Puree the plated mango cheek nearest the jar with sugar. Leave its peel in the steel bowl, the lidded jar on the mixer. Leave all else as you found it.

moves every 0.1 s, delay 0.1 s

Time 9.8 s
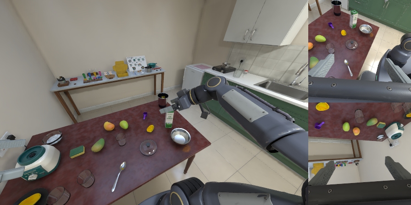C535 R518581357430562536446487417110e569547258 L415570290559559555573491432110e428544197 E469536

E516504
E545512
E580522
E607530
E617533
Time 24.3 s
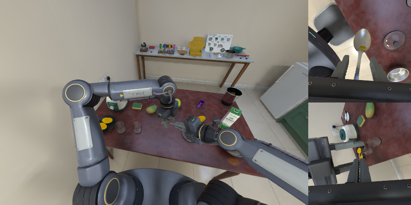C546 R529613323443555560541583463002e597550224 L523623330515598487569499573045e437565324 E506546

hold
hold
L498489500500500500540
L496477501500500500540
L494466503500500500540
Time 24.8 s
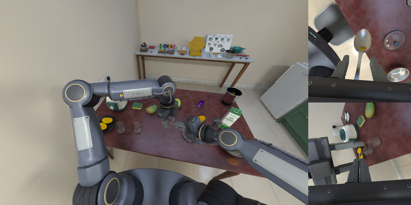C546 R529613323443555560541583462002e597550224 L523622331514598487569500573045e437565324 E506546

L490464505501501500540
L480476510503503500540e487495492
L468495515506506500528e475499491
L457514519508508501500e466503489
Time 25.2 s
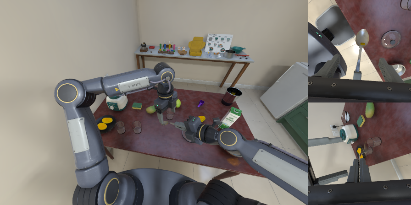C546 R529613323443555560541583463002e596550224 L518609333514598488570498571085e435561320 E506546

L452522520509509501500e461504485
L451526521510509501500e460505483
L450527522510510500500e460506480
L451526521510510500500e462508479
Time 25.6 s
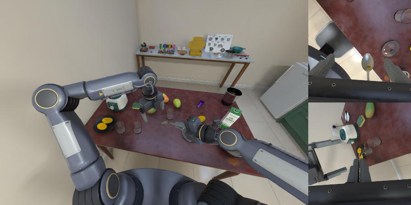C546 R529614323443555560541583463002e597550224 L500617342513599499578491562110e420563315 E506546

L451526522510510501500e464510479
L452526521510510501500e467511479
L452526521510509501500e468513478
L451527521511509501500e469515478
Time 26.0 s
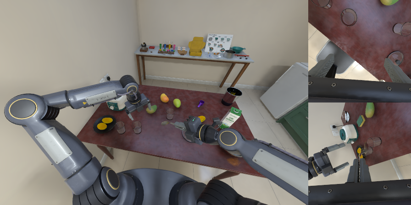C546 R529614323443555560541583462002e597550224 L481628351513599511586483548110e405567307 E506546

L452527520511510502500e471516478
L452528520511510502500e473517479
L453529519511509503500e474519479
L452529519512509503500e475521479
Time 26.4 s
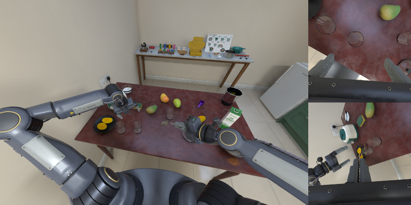C546 R529613323443555560541583462002e597550224 L461639360514596523592479533110e393573298 E506546

L454529519511509503500e477523480
L453530519512509504500e479524480
L453531518512509504500e480526480
L453531517513509505500e481528480
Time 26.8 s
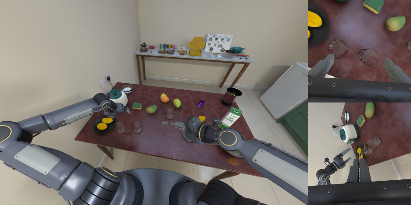C546 R529613323443555560541583462002e597550224 L442652369514592537596479517110e383583290 E506546

L455530517513508505500e483529481
L456531516513508505500e485531482
L455532516513508505500e486533482
L454533516514508506500e487537482
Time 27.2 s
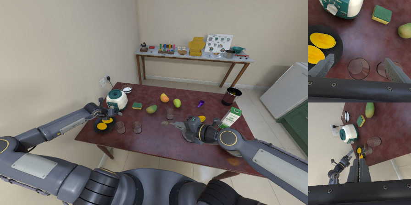C546 R529613323443555560541583462002e597550224 L423665376514585551599483501110e376595282 E506546

L454533516514508506500
L455532515514508506500
L457531515514508506500
L463526512512507505500
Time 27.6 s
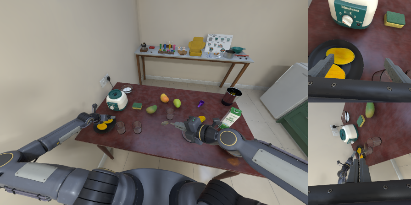C546 R529614323443555560541583462002e597550224 L404679383514575565599492487110e372610275 E506546

L472520509509505504500
L485509505505503503500
L495503502
hold
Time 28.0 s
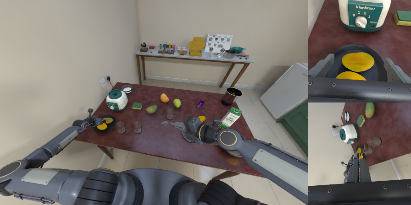C546 R529614323443555560541583462002e597550224 L392688387516567573598500479110e371623272 E506546

hold
hold
hold
L503498500
hold
